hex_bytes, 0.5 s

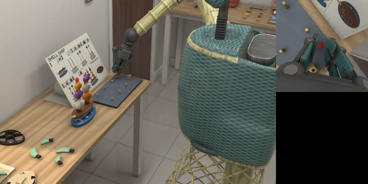R -105 1054 2075, -38 92 -7, -18 0 98, 26. Base. Camera 1134, 1 50 86, 100 -2 0

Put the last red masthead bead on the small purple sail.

7E582692F80D7DB805C48800800800
